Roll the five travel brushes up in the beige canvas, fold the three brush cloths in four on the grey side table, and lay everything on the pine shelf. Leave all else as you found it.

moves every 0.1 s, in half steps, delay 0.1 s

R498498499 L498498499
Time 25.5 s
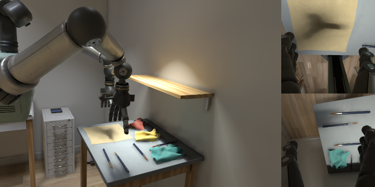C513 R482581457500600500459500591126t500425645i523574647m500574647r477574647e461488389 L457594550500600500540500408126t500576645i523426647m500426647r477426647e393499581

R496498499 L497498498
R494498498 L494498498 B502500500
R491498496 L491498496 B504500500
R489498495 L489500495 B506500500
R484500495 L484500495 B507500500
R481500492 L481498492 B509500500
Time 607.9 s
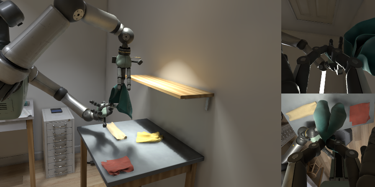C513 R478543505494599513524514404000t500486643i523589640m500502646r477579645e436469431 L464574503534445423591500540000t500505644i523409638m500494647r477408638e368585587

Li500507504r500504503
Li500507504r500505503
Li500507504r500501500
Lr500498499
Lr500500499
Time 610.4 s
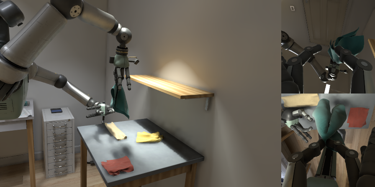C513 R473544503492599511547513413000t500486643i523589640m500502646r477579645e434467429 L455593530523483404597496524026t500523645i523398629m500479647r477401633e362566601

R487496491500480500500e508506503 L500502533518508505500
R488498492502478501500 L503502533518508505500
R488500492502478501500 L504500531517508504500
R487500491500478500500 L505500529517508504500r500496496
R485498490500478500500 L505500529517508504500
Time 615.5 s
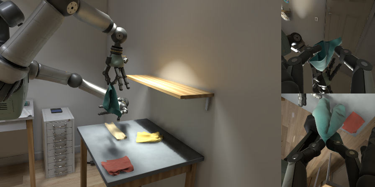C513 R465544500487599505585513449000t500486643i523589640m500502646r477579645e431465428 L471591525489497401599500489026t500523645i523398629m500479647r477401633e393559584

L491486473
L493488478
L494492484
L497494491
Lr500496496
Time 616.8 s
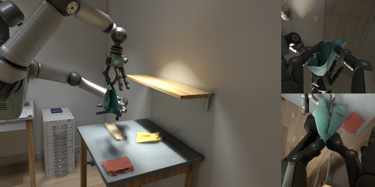C513 R465544500487599505585513449000t500486643i523589640m500502646r477579645e431465428 L470588518489497401599500489022t500521645i523398629m500481647r477402633e392557586

L502496497t500495500m500506500
Lt500495500m500506500
L499498497t500495500m500506500
Lt500495500m500506500
Lt500495500m500506500
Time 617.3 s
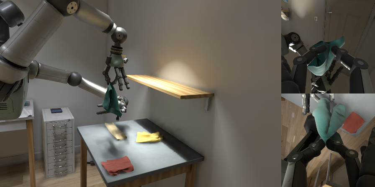C513 R465544500487599505585513449000t500486643i523589640m500502646r477579645e431465428 L471588518489497401599500489007t500515645i523398629m500490647r477402633e392557585

Lt500495500
Lt500495500m500506499
Lt500494500m500506499
hold
Lt500493497m500510495
Lt500483491i500502502m500526485r500498498
Lt500474485i500504503m500538474r500501501
Lt500472483i500506505m500541470r500504503
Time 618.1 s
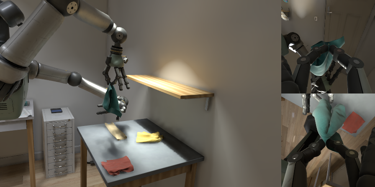C513 R465544500487599505585513449000t500486643i523589640m500502646r477579645e431465428 L471588518489497401599500489000t500510646i523398629m500494648r477402633e392557585

Li500506505r500505504
Li500506505r500505504
L497498498t500475485i500507505r500505504
Li500507504
L496492502503498499500t500476486i500507504m500542469
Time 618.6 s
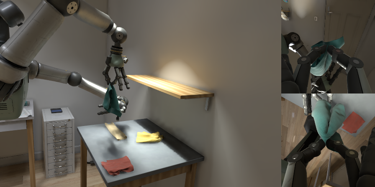C513 R465544500487599505585513449000t500486643i523589640m500502646r477579645e431465428 L471588518489497401599500489000t500506644i523406636m500494649r477409638e392557585

L493486507509496501500i500507504
L488478514517492499500
L486470517523490498500i500505503
L484466521524490499500i500504503
L484468521524492499500i500504503
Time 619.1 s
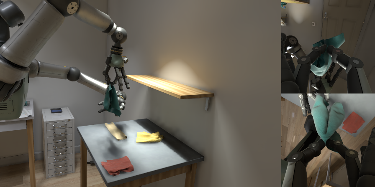C513 R465544500487599505585513449000t500486643i523589640m500502646r477579645e431465428 L469584521495508400600500495000t500506644i523415641m500494649r477412641e388548592

L487470520522492500500i500505503
L489474517520492499500i500505503
L491480511517494499500
L493482507513496499500
L495490504507496500500i500501500
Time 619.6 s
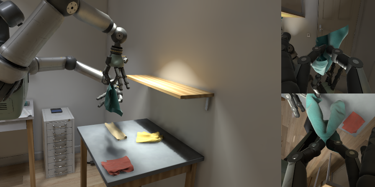C513 R465544500487599505585513449000t500486643i523589640m500502646r477579645e431465428 L466577526502527404600500503000t500505643i523421645m500493649r477413641e381531598

L497496501
L497498498502500501500
hold
hold
hold
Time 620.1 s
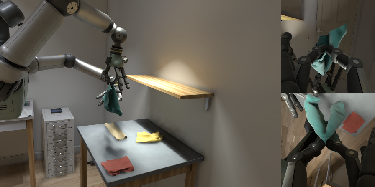C513 R465544500487599505585513449000t500486643i523589640m500502646r477579645e431465428 L466576527504531405600500504000t500505643i523422645m500493649r477413641e379528599

hold
hold
hold
hold
hold
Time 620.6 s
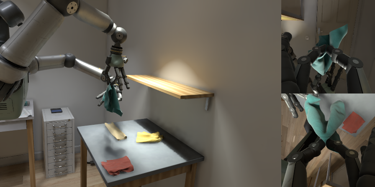C513 R465544500487599505585513449000t500486643i523589640m500502646r477579645e431465428 L466576527504531405600500504000t500505643i523422645m500493649r477413641e379528599

hold
hold
hold
hold
hold
L493488503506498502500
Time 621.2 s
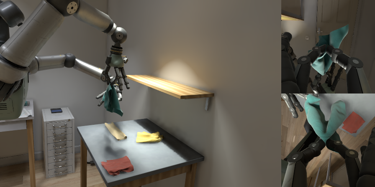C513 R465544500487599505585513449000t500486643i523589640m500502646r477579645e431465428 L466576527504531405600500504000t500505643i523422645m500493649r477413641e379528599

L486478510515494503500
L480468516523492505500
L476462518527490506500e472422499
L478456519530488505500
L476458518531488508500
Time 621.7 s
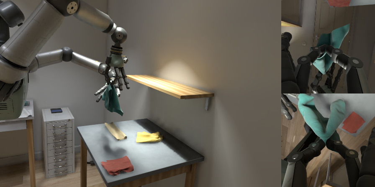C513 R465544500487599505585513449000t500486643i523589640m500502646r477579645e431465428 L462571531508545411599502510000t500504643i523422645m500493649r477413641e373515600

L479460515531488508500
L480458513531488508500
L479458510529490507500e480444482
L479458510529490507500e484450480
L480458509531488508500e488450475
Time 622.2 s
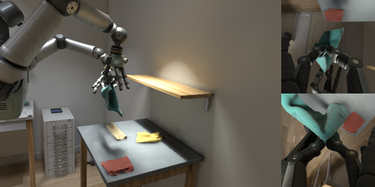C513 R465544500487599505585513449000t500486643i523589640m500502646r477579645e431465428 L457560536514568428597504523000t500504643i523422645m500493649r477413641e365497597

L481460507531488508500e494452472
L482458505532488506500
L483460503529490507500
L484462502527490506500
L486470500523490505500
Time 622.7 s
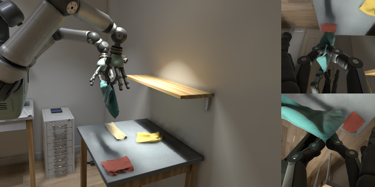C513 R465544500487599505585513449000t500486643i523589640m500502646r477579645e431465428 L452550539516586451594502535000t500504643i523422645m500493649r477413641e361483589

L488476500518494505500
L491482499514496504500
L497488498
L499494497503498499500
L498498499
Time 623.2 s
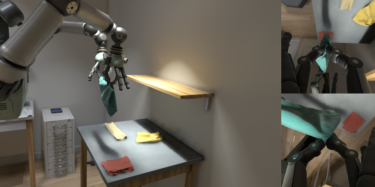C513 R465544499487599505585513449000t500486643i523589640m500502646r477579645e431465428 L450545540515593465592500540000t500504643i523422645m500493649r477413641e360475582

hold
R497498498
hold
Rt500521489m500467476r500500499
Rt500513494i500504497m500481487r500508496
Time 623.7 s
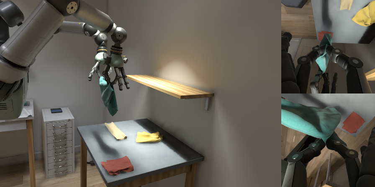C513 R465544500487599505585513449000t500486643i523589640m500502646r477579645e431465428 L450545540516593466591500541000t500504643i523422645m500493649r477413641e360475582

Rt500499499m500505497r500517490
Rt500492501i500511491m500518500r500518488
Rt500490502i500511491m500520501r500516488
Rt500490502m500518502r500511491
Rt500495501i500507494m500508501r500506495
